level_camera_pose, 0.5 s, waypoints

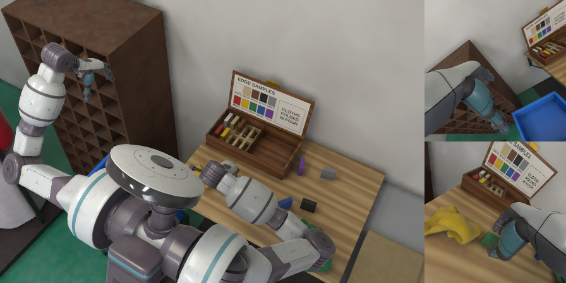R 45 1459 990, 0 100 1, 57 0 82, 44, tips 22 26 153, 29 90 154, 6 90 154. L -460 1132 1231, 0 100 0, -52 0 -85, 119, tips 21 14 152, 30 -130 154, 6 -130 154. Base. Camera 1524, 0 77 64, 100 1 0
R511865498500600501557500582044t500500500i500500500m500500500 L385783558500600500448500415119t500500500i500500500m500500500 B500500500

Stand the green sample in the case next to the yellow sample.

R511865497500600501557500582040t500504500i500498500m500497500
